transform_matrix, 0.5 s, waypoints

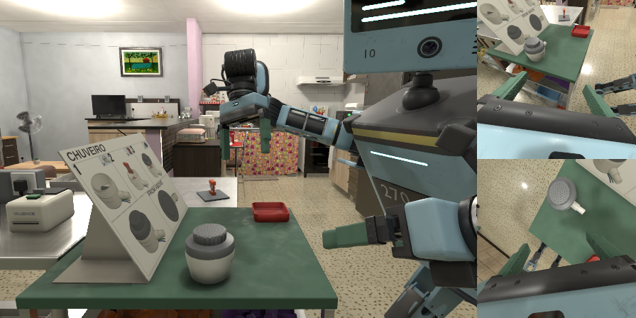R 504 -70 247, 2 31 -95, 59 -77 -23, 110. L 413 258 177, 23 -84 -50, -96 -11 -25, 110. Base. Camera 636 539 341, -19 -97 -18, -98 19 0
right matrix: 0.806 0.592 0.021 0.504 0.558 -0.771 0.306 -0.070 0.198 -0.235 -0.952 0.247; gripper: 0.110
left matrix: -0.158 -0.961 0.226 0.413 -0.534 -0.109 -0.838 0.258 0.831 -0.253 -0.496 0.177; gripper: 0.110
base: 0.000 0.000 0.000

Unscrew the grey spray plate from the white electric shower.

right matrix: 0.645 0.763 0.045 0.531 0.684 -0.603 0.411 -0.101 0.340 -0.234 -0.911 0.193; gripper: 0.052
left matrix: -0.687 -0.724 0.061 0.450 -0.541 0.453 -0.708 0.163 0.486 -0.519 -0.703 0.176; gripper: 0.094
